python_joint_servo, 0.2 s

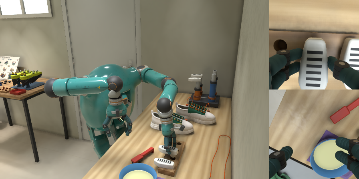R joints 121 72 -80 91 107 -95 -21, 541 -237 205, 0 1 -100, 39 92 1, 64, tips 0 -41 146, 12 40 147, -12 40 147. L joints 114 23 -77 50 -96 87 -6, 640 -2 77, 13 8 -99, 53 -85 0, 34, tips 0 26 145, 12 -24 146, -12 -26 146. Torso joints 405. Base. Camera 1313 -644 710, -79 52 -32, 56 83 -3
right.servo_j([2.109, 1.249, -1.395, 1.584, 1.862, -1.653, -0.362])
right.gripper.move(0.064)
right.move_thumb(0.000, -0.041, 0.146)
right.move_index(0.012, 0.040, 0.147)
right.move_middle(-0.012, 0.040, 0.147)
left.servo_j([1.997, 0.394, -1.345, 0.873, -1.681, 1.526, -0.101])
left.gripper.move(0.034)
left.move_thumb(0.000, 0.026, 0.145)
left.move_index(0.012, -0.024, 0.146)
left.move_middle(-0.012, -0.026, 0.146)
torso.move(0.405)
base.move(0.000, 0.000, 0.000)

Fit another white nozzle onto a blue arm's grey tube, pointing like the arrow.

right.servo_j([2.110, 1.248, -1.395, 1.585, 1.861, -1.653, -0.359])
right.gripper.move(0.065)
left.servo_j([2.000, 0.518, -1.330, 1.052, -1.665, 1.563, -0.043])
left.gripper.move(0.019)
left.move_thumb(0.000, 0.012, 0.141)
left.move_index(0.012, -0.014, 0.143)
left.move_middle(-0.012, -0.015, 0.144)
